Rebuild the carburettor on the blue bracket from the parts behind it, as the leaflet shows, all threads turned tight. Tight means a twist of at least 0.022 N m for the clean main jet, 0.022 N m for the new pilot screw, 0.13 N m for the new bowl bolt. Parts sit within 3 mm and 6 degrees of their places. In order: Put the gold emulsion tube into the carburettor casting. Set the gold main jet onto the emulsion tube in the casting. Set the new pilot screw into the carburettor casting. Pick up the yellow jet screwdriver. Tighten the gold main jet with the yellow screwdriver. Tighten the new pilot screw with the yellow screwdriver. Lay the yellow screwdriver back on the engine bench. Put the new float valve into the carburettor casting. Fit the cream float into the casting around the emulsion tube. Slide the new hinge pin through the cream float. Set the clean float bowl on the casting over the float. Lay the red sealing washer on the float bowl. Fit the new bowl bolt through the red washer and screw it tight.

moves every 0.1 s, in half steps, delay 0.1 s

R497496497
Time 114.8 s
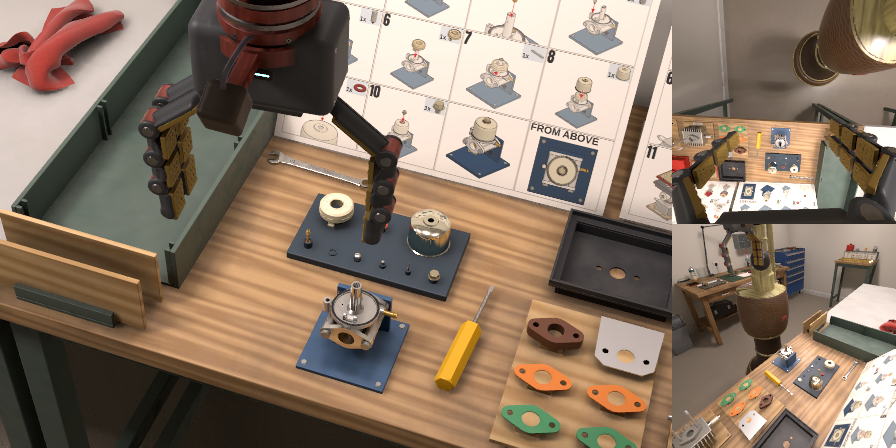C545 R489643392499600500403499525132e396545354

B499497500
B498491500
B495482500
B493472500
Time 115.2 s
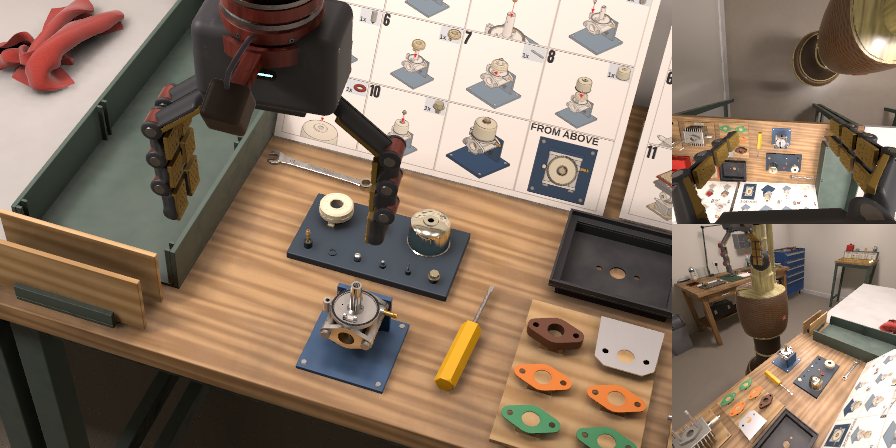C545 R490643391499600500403499525132e397545353

B491464499
B489457499
B488452499
R498498499 B487449500
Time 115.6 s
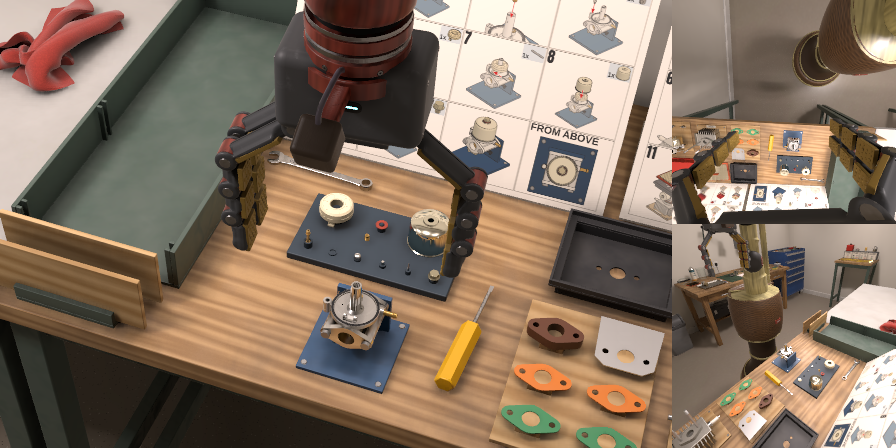C545 R504643383499600500403499525132e409545347

B487448500
B487448500
B487450499
B488454499
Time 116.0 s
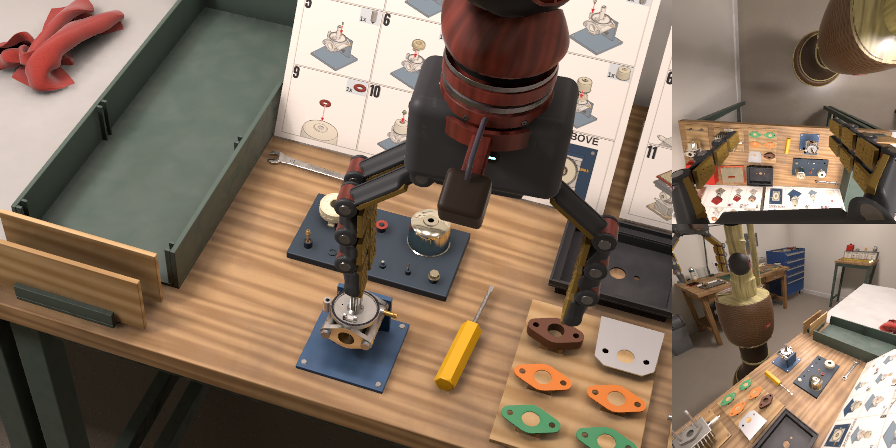C545 R524643372499600500403499525132e428545336

B490461499
B492468500
B494477500
B496486500
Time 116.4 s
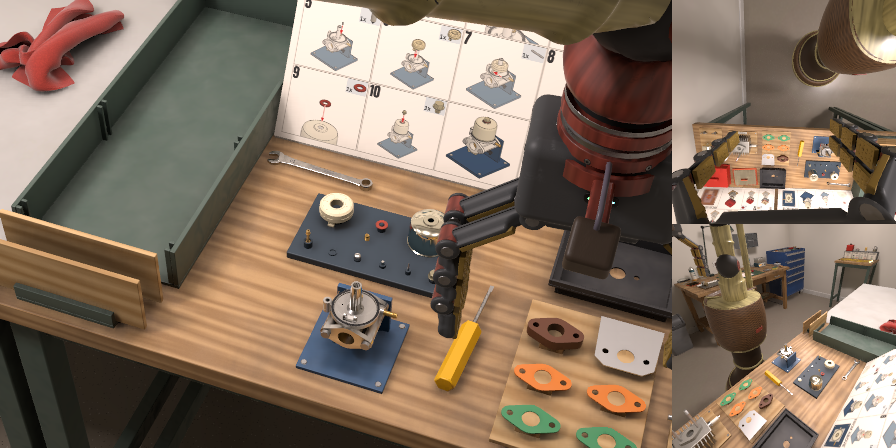C545 R537643364499600500403499526132e443545328

hold
hold
hold
hold
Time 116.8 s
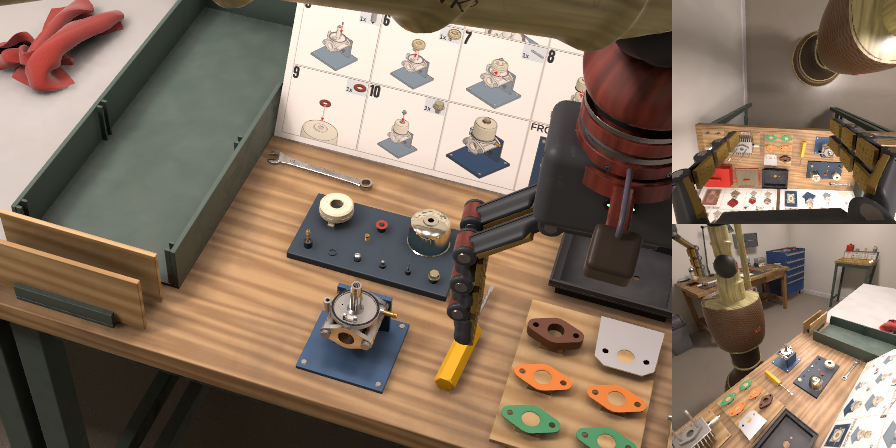C545 R539643363499600500403499526132e446545326

hold
hold
hold
hold
